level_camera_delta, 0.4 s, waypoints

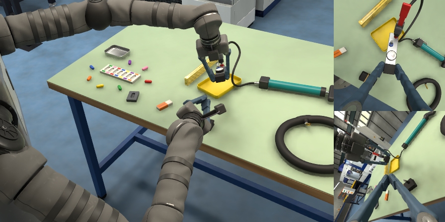R 54 771 994, 26 26 93, 60 71 -37, 0. L 119 773 1139, 19 96 20, 98 -18 -7, 31. Camera 915, -5 63 78, 100 8 0

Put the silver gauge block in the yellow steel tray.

R500500499500500500500 L483556566528550504470
